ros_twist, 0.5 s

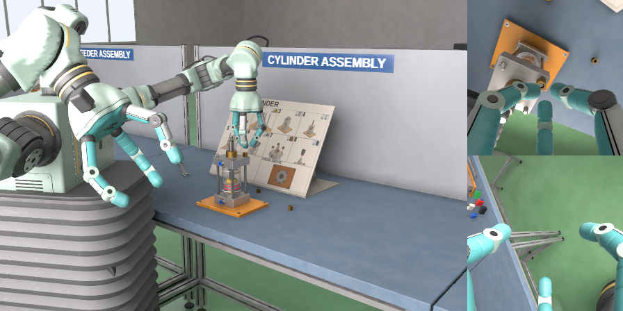R 445 -480 307, 65 -11 -75, -74 13 -66, 86, tips 0 -51 147, 45 25 147, -45 25 147. L 447 268 190, 0 0 -100, 89 45 0, 14, tips 0 16 146, 13 -7 146, -12 -7 146. Base. Camera 695 -1114 504, -20 95 -24, 98 20 -2

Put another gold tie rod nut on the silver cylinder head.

right_twist: {linear: {x: 0.001, y: -0.001, z: -0.001}, angular: {x: 0.00, y: 0.00, z: 0.00}}
right_gripper: {position: 0.086}
right_thumb: {thumb_x: 0.000, thumb_y: 0.000, thumb_z: 0.000}
right_index: {index_x: 0.000, index_y: 0.000, index_z: 0.000}
right_middle: {middle_x: 0.000, middle_y: 0.000, middle_z: 0.000}
left_twist: {linear: {x: 0.206, y: -0.031, z: -0.183}, angular: {x: 0.00, y: 0.00, z: -0.34}}
left_gripper: {position: 0.024}
left_thumb: {thumb_x: 0.000, thumb_y: 0.000, thumb_z: 0.000}
left_index: {index_x: 0.000, index_y: 0.000, index_z: 0.000}
left_middle: {middle_x: 0.000, middle_y: 0.000, middle_z: 0.000}
cmd_vel: {linear: {x: 0.000, y: 0.000}, angular: {z: 0.000}}
